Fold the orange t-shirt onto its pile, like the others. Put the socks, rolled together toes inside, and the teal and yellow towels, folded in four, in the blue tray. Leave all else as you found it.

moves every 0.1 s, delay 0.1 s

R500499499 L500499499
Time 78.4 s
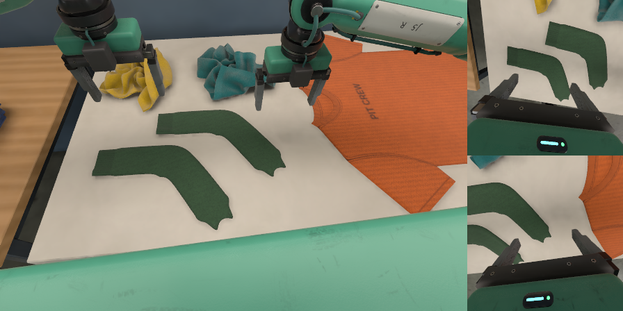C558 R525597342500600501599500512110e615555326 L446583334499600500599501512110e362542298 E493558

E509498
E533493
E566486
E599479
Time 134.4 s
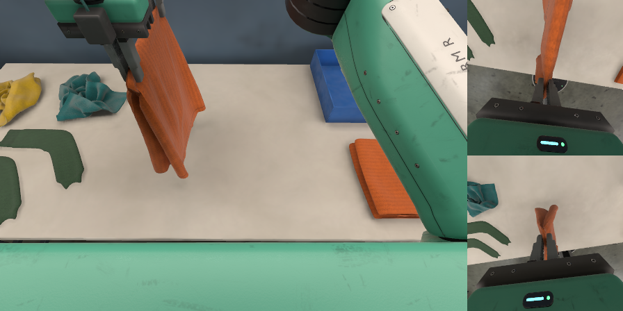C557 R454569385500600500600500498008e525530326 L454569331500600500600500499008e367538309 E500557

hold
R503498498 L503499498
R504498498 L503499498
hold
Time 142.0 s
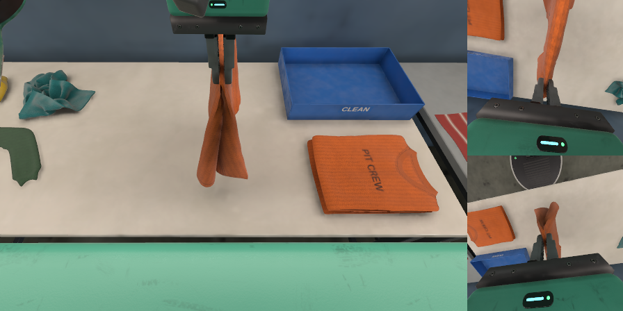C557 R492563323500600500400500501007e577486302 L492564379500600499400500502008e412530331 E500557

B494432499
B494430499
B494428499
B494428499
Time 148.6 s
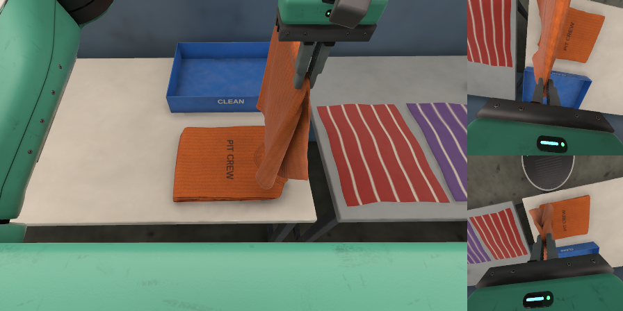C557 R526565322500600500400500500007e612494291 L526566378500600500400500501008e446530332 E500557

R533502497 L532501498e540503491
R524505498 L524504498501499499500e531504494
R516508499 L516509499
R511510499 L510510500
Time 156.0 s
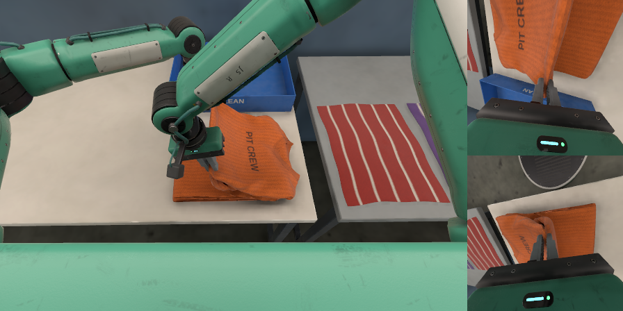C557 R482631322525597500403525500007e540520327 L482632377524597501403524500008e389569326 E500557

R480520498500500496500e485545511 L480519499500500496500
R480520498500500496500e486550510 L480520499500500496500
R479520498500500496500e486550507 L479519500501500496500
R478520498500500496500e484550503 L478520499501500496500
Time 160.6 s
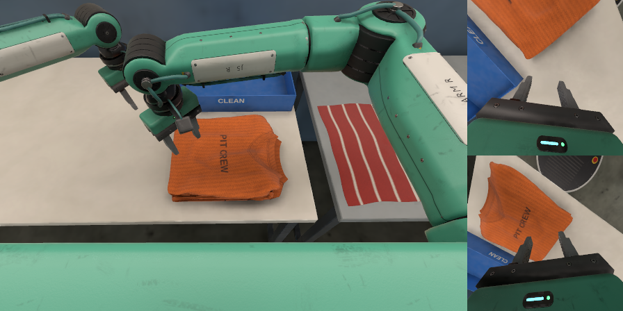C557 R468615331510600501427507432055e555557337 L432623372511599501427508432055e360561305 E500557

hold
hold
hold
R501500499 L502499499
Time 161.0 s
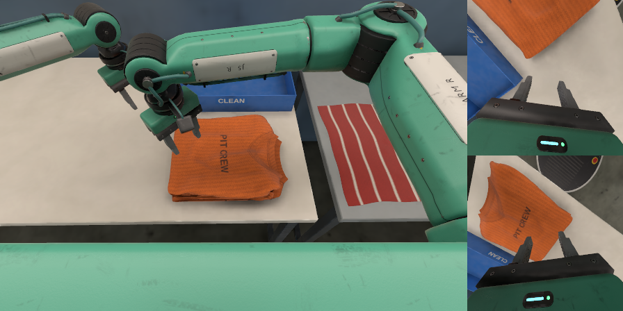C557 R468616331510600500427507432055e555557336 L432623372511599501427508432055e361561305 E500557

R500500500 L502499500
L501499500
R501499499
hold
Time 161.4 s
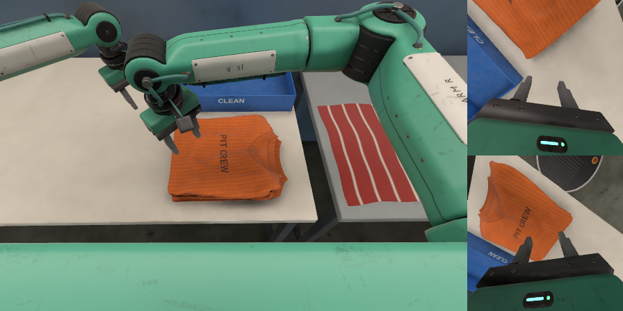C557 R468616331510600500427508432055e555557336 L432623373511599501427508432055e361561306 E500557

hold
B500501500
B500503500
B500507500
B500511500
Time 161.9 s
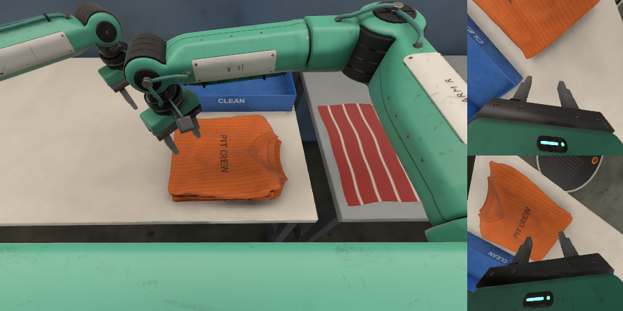C557 R468616331510600500427507432055e555557337 L432623373510599501427508432055e360561306 E500557

B500514500
B500517500
B500521500
B500524500
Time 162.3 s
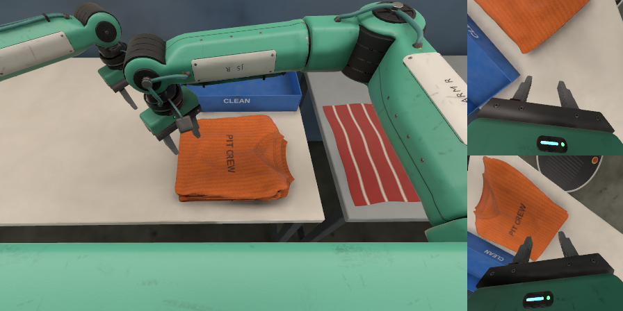C557 R467616331510600500427508432055e555557337 L432623373511599501427508432055e360561306 E500557

B499527500
B499531500
B500534500
B500537500
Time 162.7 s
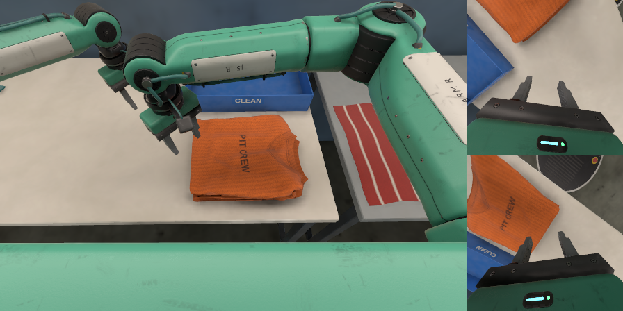C557 R467616331510600500427507432055e554557336 L431623373510599501427508432055e360561305 E500557

B500540500
B500543500
B500546501
B499548501
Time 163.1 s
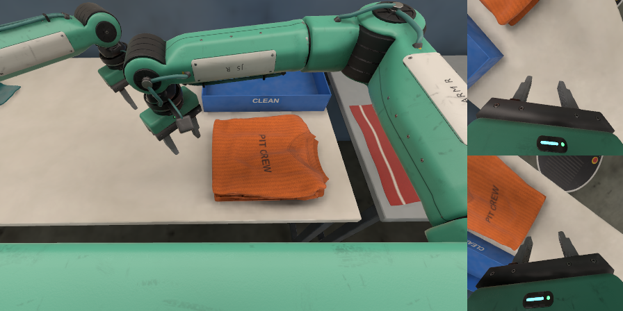C557 R467616331510600500427507432055e554557336 L432623373510599501427508432055e360561305 E500557

B499551500
B499554500
B500556500
B500558500
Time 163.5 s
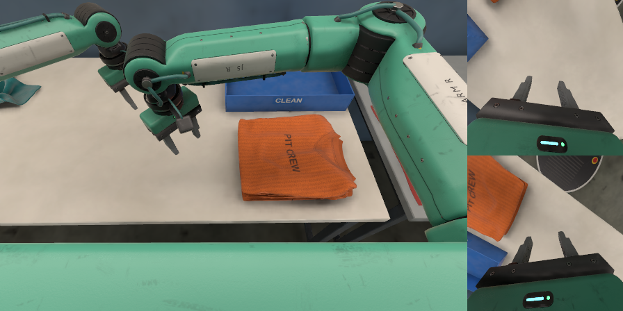C557 R467616331510600501427507432055e554557337 L432623373510599501427508432055e360561306 E500557

B499560500
B499562500
B499564501
B500566501
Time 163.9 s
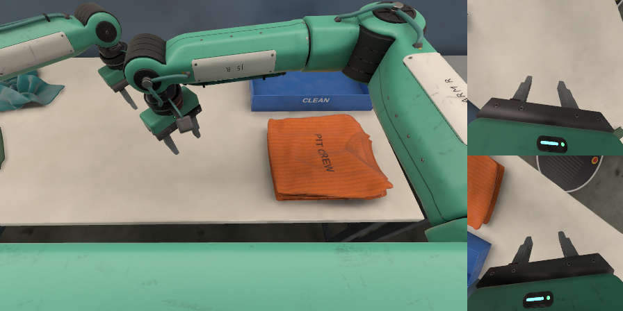C557 R468616331510600500427507432055e555557336 L432623373511599501427508432055e360561305 E500557

B500568500
B499569500
B499570500
B499571500
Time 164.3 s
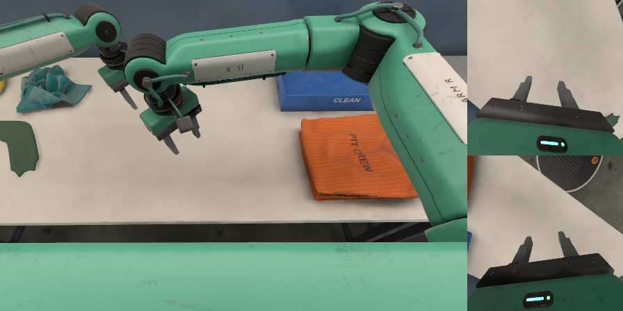C557 R468616331510600500427508432055e555557336 L432623373511599501427508432055e361561305 E500557

B500572500
B499573501
B499573501
B499573500
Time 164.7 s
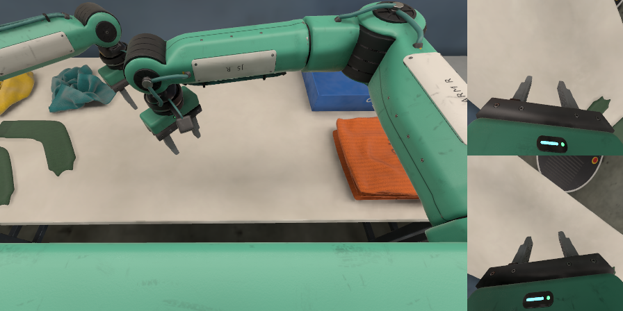C557 R468616331510600501427507432055e555557337 L432623373511599501427508432055e360561306 E500557

B500574500
B500575500
B499574500
B499574500
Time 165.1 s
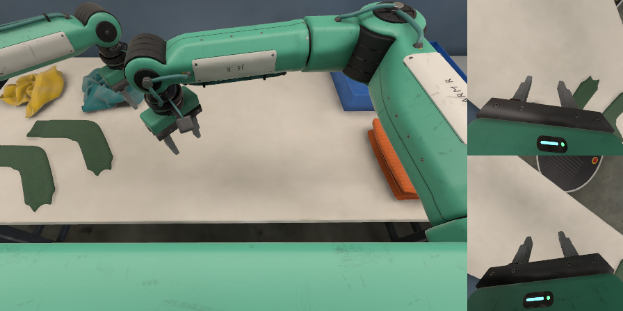C557 R468616331510600501427507432055e555557337 L432623373510599501427508432055e360561306 E500557

B499574501
B499573501
B499572500
B500571500
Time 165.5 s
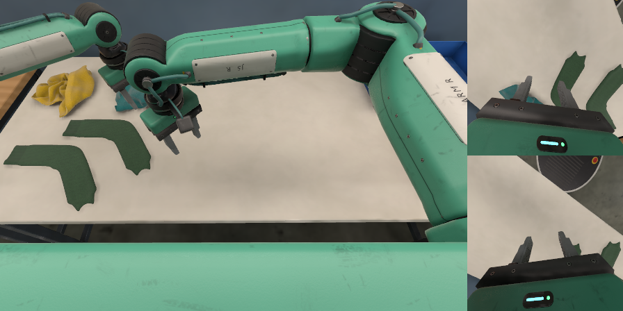C557 R468616331510600501427508432055e555557337 L432623373511599501427508432055e361561306 E500557

B500571500
B500569500
B499568500
B499566501
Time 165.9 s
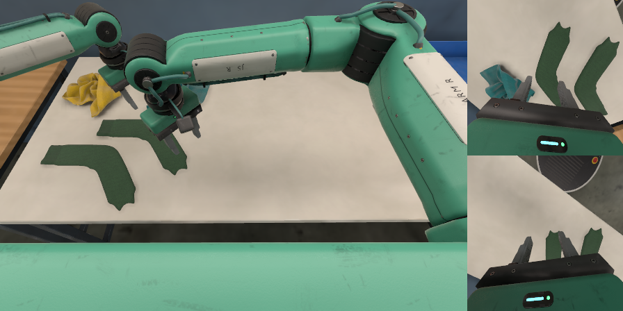C557 R468616331510600500427508432055e555557336 L432623373511599501427508432055e361561306 E500557

B499565501
B500563500
B500561500
B500559500
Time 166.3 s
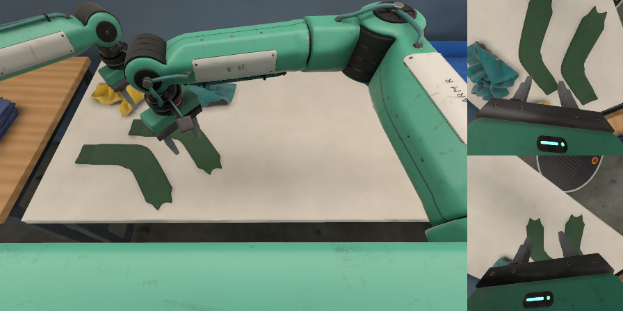C557 R468616331510600501427508432055e555557337 L432623373511599501427508432055e361561306 E500557

B499557500
B499555500
B499552500
B500550500
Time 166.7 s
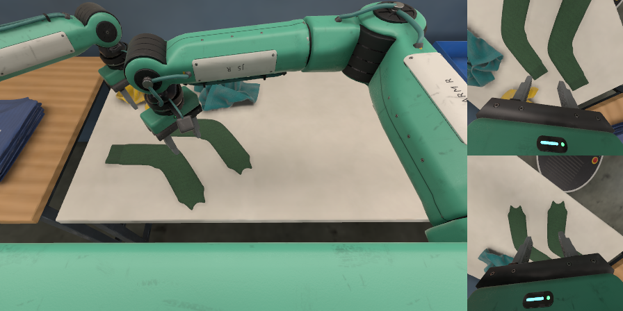C557 R468616331510600500427508432055e555557336 L432623373511599501427508432055e361561306 E500557

B500547500
B500544500
B499541501
R502499499500500500500 B499539500
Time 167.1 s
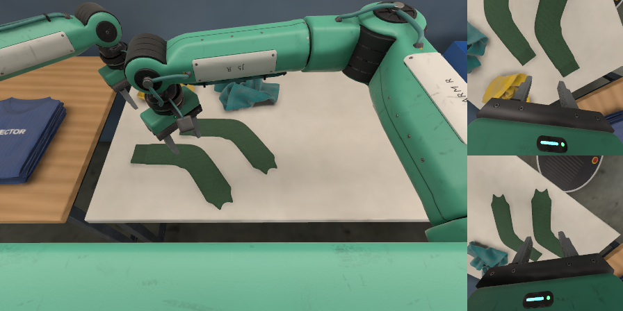C557 R468616331510600500427508432055e556557336 L432623373511599501427508432055e361561306 E500557

B500536500
B500532500
B500529500
B500526500
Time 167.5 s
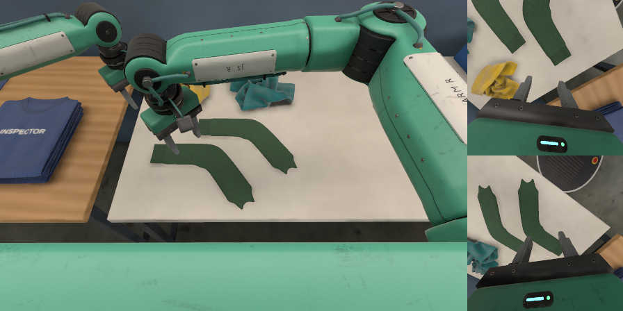C557 R468616331510599500427508432055e556557337 L432623373511599501427508432055e361561306 E500557

B500522500
B500519500
B500516500
B500512500
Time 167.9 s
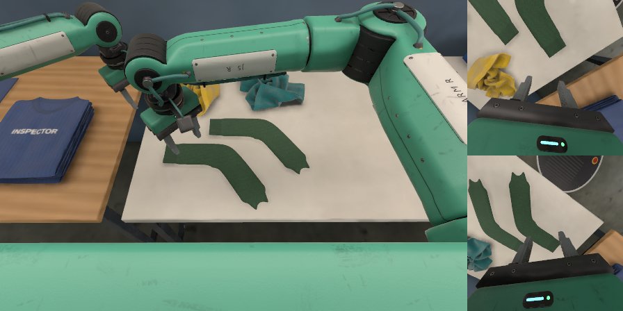C557 R468616331510599500427508432055e555557337 L432623373511599501427508432055e361561306 E500557

B499508500
B500505500
hold
hold
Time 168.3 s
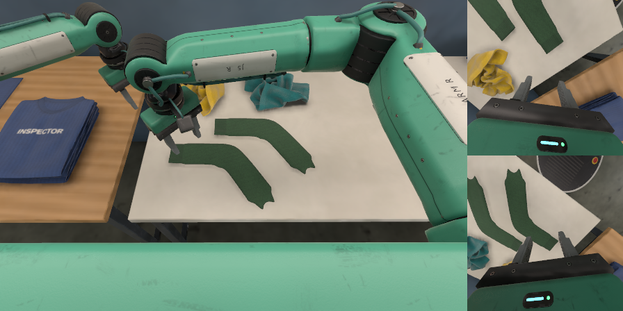C557 R468616331510599500427508432055e555557337 L432623373511599501427508432055e361561306 E500557

R501499499
hold
hold
hold
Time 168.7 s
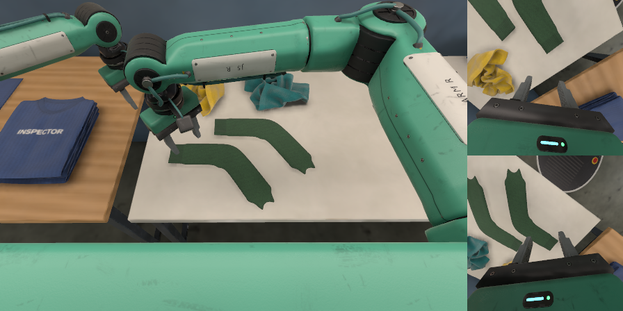C557 R468616331510600500427508432055e555557336 L432623373510599501427508432055e361561306 E500557

hold
R504500500500499500500 L502499499500499500500
R518504503500493501500 L509502501500496501500
R533508507499486502497 L516505503500492502497
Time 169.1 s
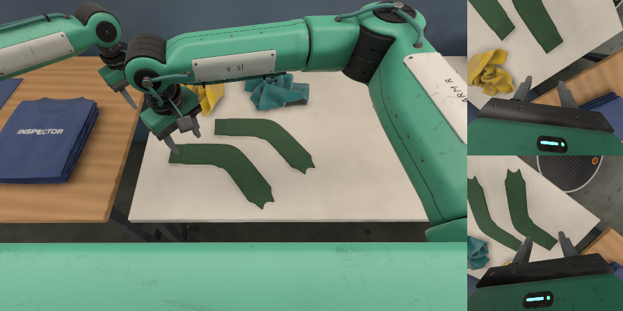C557 R468616331510599500428508432055e555557337 L432623373511599501428508432055e361561306 E500557

R541511509499483502500 L520506504499491502500
R541511509499483502500 L520506504499490502500
R539511508499483501500 L519506503500490501500
R539511508499483501497 L518506502500490501500
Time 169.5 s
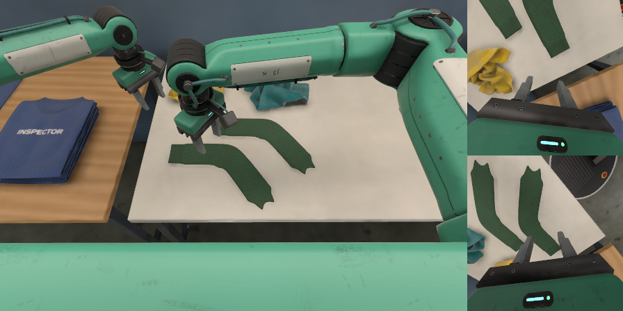C557 R483620335507600501445505417052e572560336 L439626374508600501437505423052e366562311 E500557

R539511508499482501500 L518506503499490502500
R540510509499483502500 L519506503499490502497
R540510509499483502500 L520506503500490502500
R541511509499483502500 L519506503500491502500e519501514
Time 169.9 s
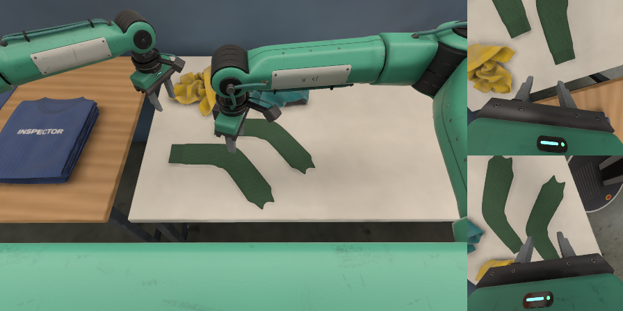C557 R500625339505600501468503405049e590562331 L447629376505600501449503414049e372564316 E500557

R540511509499483501500 L518506503500491501500e517500512
R539511508499483501496 L518506503500490501500
R538510509499483502500 L518506503499490502500
R540510509500483502500 L518506504499490502497
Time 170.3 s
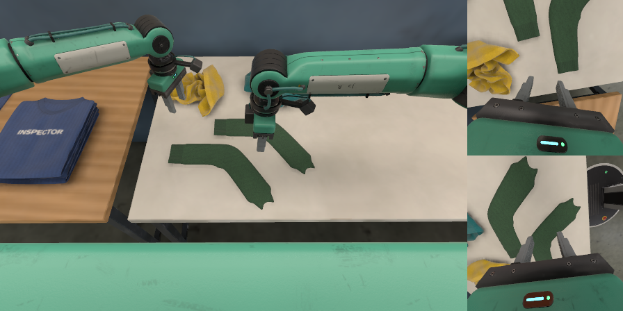C557 R517631343502600501494501400045e606564324 L454632378503600501462502407049e379565321 E500557

R540511509500483501500 L519506503500490501500
R538512508499483501500 L519508503500490501500
R533519508499484501500e520504484 L524517507500491501500
R528528508500485500500 L530527512500490501500
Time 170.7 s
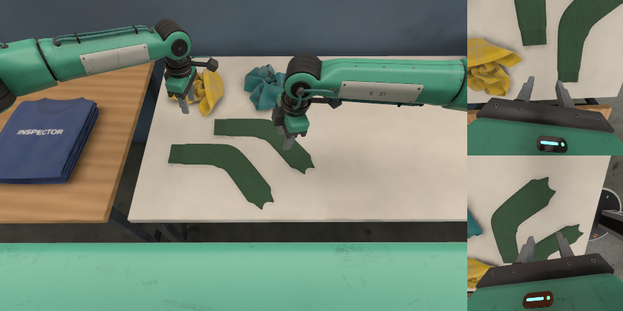C557 R534636347500600500519500402045e620566315 L462636380500600500477500403046e387567325 E500557

R526532509500485500500 L534532514500490500500
R525532509500485500500 L534532514500490500500
R526531508501486500500 L534531513500490500500e544518511
R524528507501487500500 L532529512501491500500
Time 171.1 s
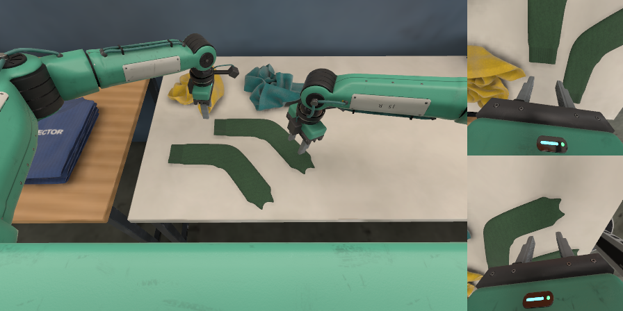C557 R546649351500600499541499409045e625570309 L476649386499600500491499400046e403575331 E500557

R515517504500492500500 L519517507501494499500
R504505501500497500500
L498498500
L498498499
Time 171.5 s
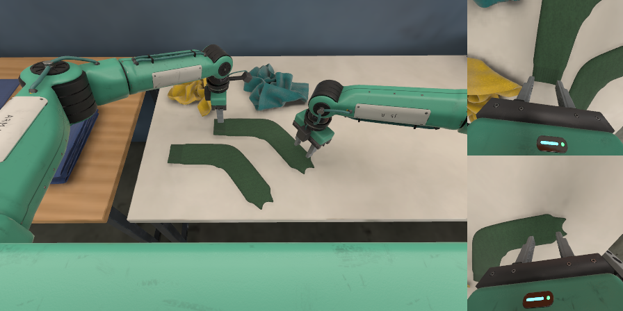C557 R552657354499600499553500415045e627573306 L485657389500600500501500400046e413579333 E500557

hold
hold
R499499500 L499499499
R497499500 L497499499
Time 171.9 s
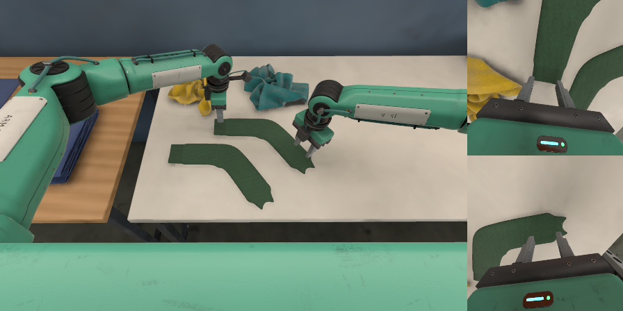C557 R552657354500600500553500415045e627573307 L485657389500600500501500400046e413579333 E500557

hold
hold
hold
R499518496 L497520495
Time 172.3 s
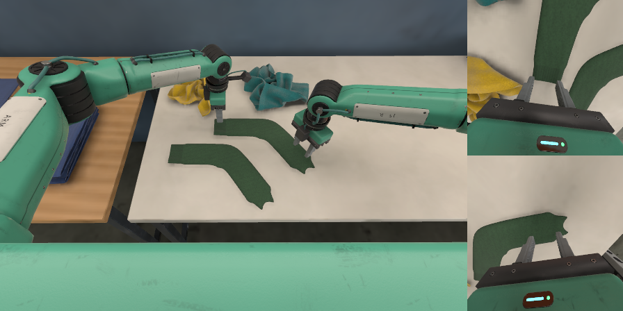C557 R552657354500600500552500415045e627573307 L485657389500600500501500400046e413579333 E500557

R499535495 L494538493
R499530496 L495533494
R499514498 L498515498
R499507499 L499507499
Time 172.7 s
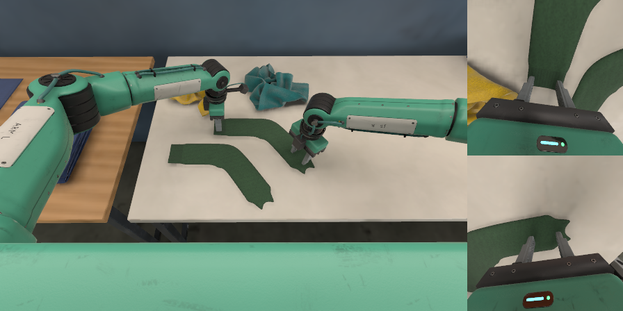C557 R552667353500600499552500415045e625578307 L483668387500600500501500400046e413585331 E500557

R499505498e495502504 L499506498
R499503499500500500497e497499503 L499504498
hold
R500502499500500500490 L499502499
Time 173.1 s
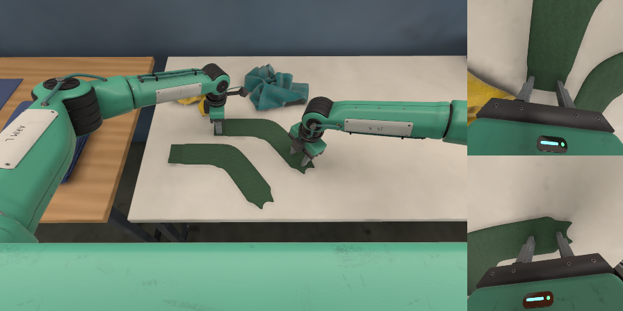C557 R552670353499600500552500415044e625578308 L483671388500600500501500400046e414587331 E500557

hold
R500502498500500499510
hold
hold
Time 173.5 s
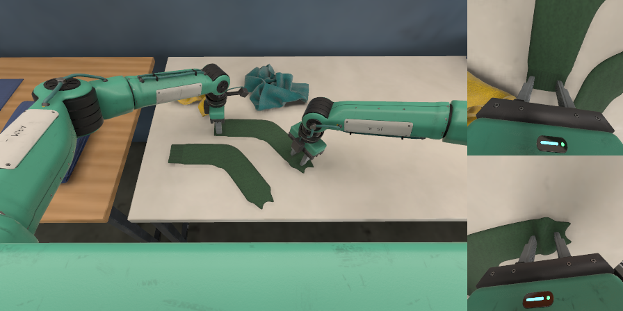C557 R552670353500600500552500415044e625578308 L483671388500600500501500400046e414587332 E500557

hold
R500502499499500500490 L499502499500500501490
R500502499499500500490 L499502499500500501490
R500502499499500500490 L499502499500500500490
R500502498500500500494
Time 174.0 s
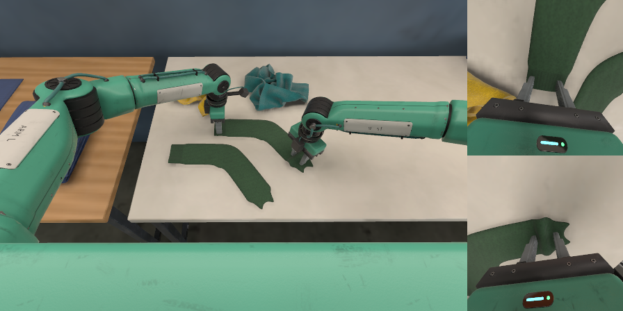C557 R552670353500600500552500415034e625578309 L483671388499600500500500400046e414587332 E500557

R500502498500500500503
hold
L499502499500500500493
hold
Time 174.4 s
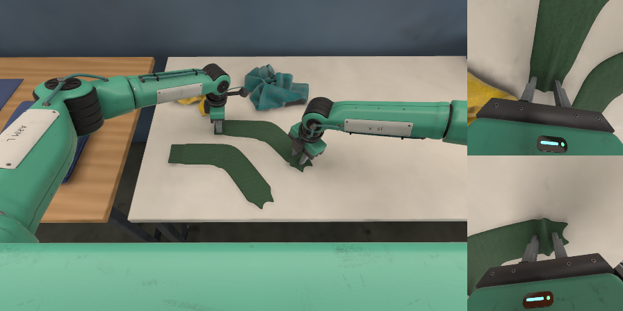C557 R552670353499600500552500415029e625578308 L483671388500600500500500400036e414587332 E500557

R500502499500500500490 L499502499500500500490
R500502499500500500490 L499502499500500500490
R500502498499500500494 L499502499500500500495
hold
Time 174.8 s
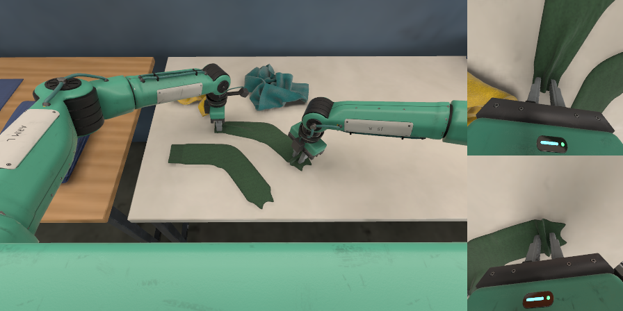C557 R552670353499600500552501415020e625578308 L483671388500600500500500400019e414587332 E500557

hold
R499502499500500499493 L498502499500500500493
R500502499500500499493 L498502499500500500493
R500502498500500500495 L498502499500500500495
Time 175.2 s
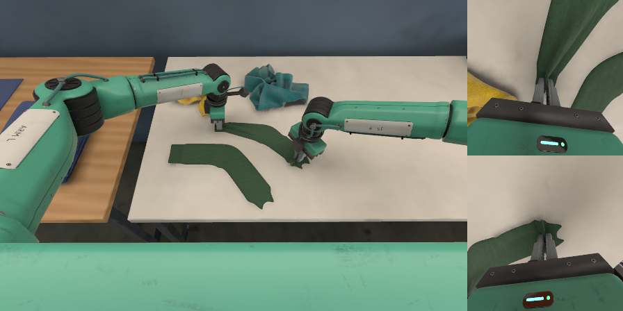C557 R552670353500600500552500415005e625578309 L483671388500600500500500400006e414587332 E500557

hold
hold
hold
hold
R498488497 L496488498e496491502
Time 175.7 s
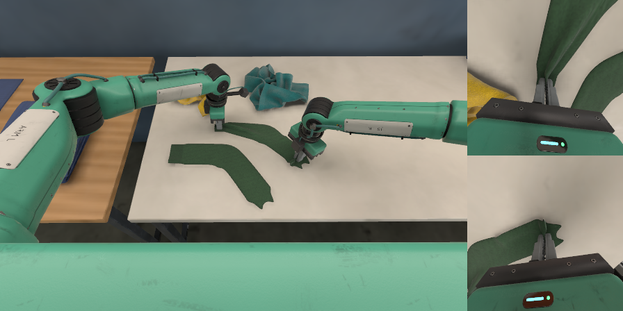C557 R552670353500600500552501415003e625578308 L483671388500600500500500400004e414587332 E500557

R495475495 L493476495
R490475491 L490475491
R486484488 L486484487
R484490487 L484489488
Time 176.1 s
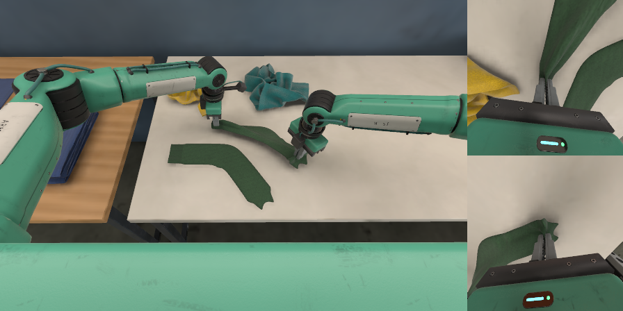C557 R549662350500600500552500415003e626575308 L480663385500600500500500400004e409582331 E500557

R484491487 L484491488
R482494485 L482495485
R479497483 L479498482
R477499481 L477499481
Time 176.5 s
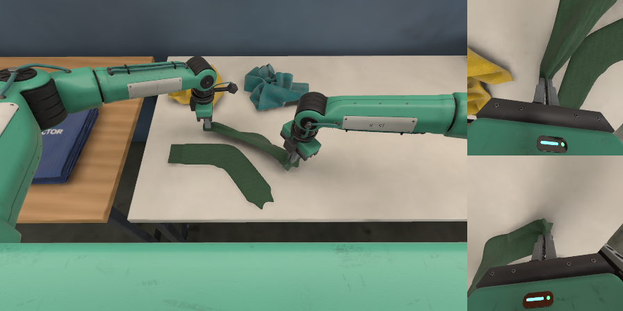C557 R541659345500600500552500415003e624575310 L473660379500600500500500400004e399580329 E500557

R476499480 L476499481e476496490
R477500481 L476500480500500500500e477495490
R477500481 L477500481
R478500481 L478499481
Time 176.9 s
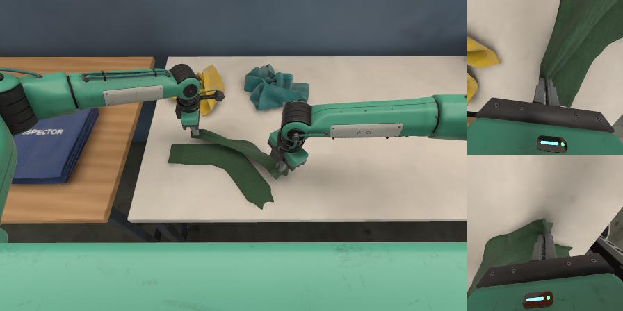C557 R532659337500600500552500415003e619577314 L463660371500600500500500400004e388578324 E500557

R477499481 L478499481
R477499481e481503512 L477500481
R479500482 L478500482
R484504486 L483504486
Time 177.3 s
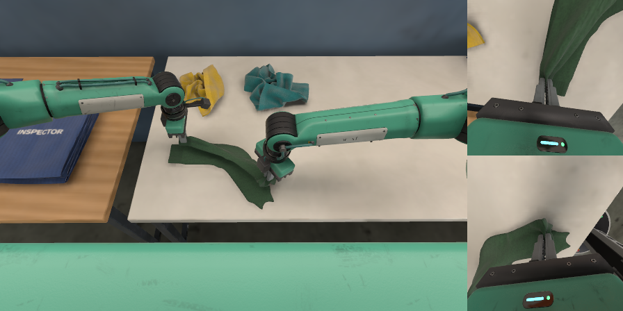C557 R522659329500600500552500415003e612580318 L453660364500600500500500400004e378577319 E500557

R489508490 L489508490
R492510492 L492510492
R492510492 L492510492
R492510492 L492510492
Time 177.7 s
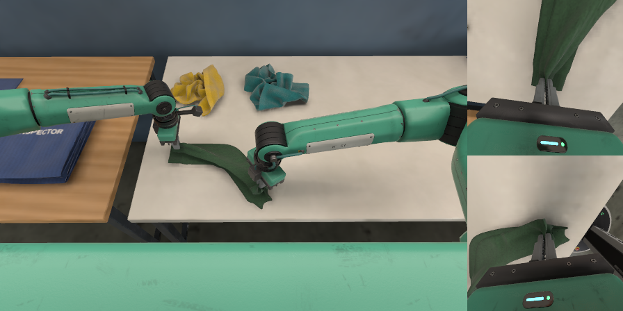C557 R517663325500600500552500415003e606583321 L448664360500600500500500400004e372578314 E500557

R492509492 L492509493
R495506495 L495505495
hold
R501499499
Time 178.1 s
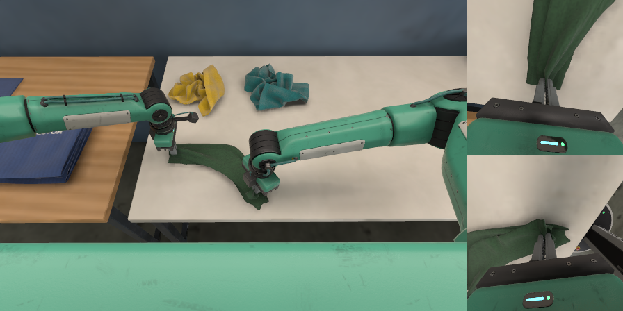C557 R514666323500600500552500415003e604586322 L446667357500600500500500400004e370580312 E500557

hold
hold
hold
R497500501 L501500500
R493501503 L502501500
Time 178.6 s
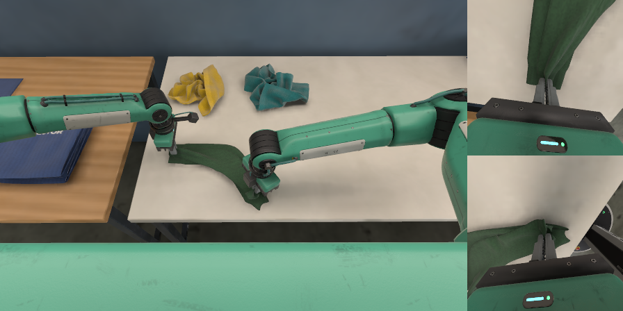C557 R514666323500600500552500415003e603586322 L445667358500600500500500400004e370580312 E500557

R491502505 L502502500
R492502505 L502502500
R495503502 L501503500
R498504500500500500520 L501503499500500500519
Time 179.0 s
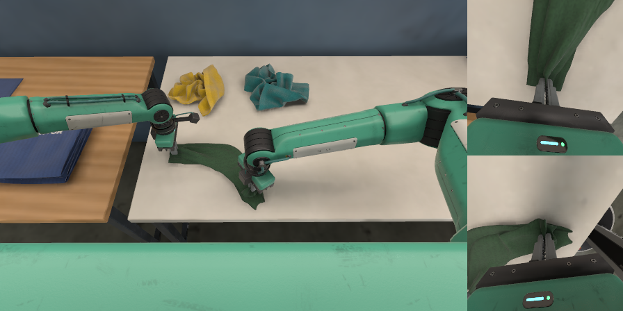C557 R511667325500600500552500415003e600587323 L446668358500600500500500400004e371580313 E500557

R500503499 L501502499
R501501499
hold
R501500499500500500523 L500499499500500500524
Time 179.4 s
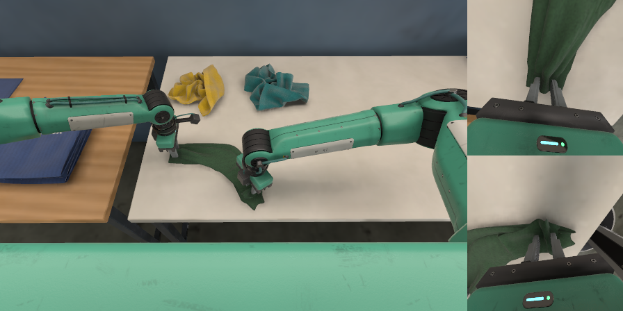C557 R510668325500600500552500415023e599588323 L446669358500600500500500400023e371581313 E500557

hold
R500500499
hold
hold
